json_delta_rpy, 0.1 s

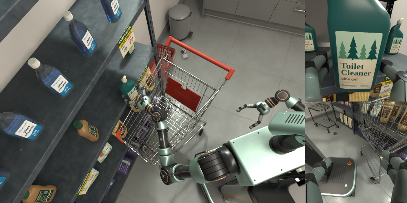R 272 -143 793, -8 85 -53, 100 10 0, 106, tips 0 -62 146, 12 60 147, -12 61 147. L 622 465 1004, 88 47 1, 47 -88 1, 82, tips 0 51 145, 12 -49 147, -12 -48 147. Camera 41 387 1987, 43 -2 -90, -33 -93 -13

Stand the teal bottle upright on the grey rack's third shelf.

{"left": {"position": {"x": 7.5, "y": 21.9, "z": -1.2}, "rotation": {"roll": 0.0, "pitch": 0.2, "yaw": 3.0}, "grip": 0.54}}
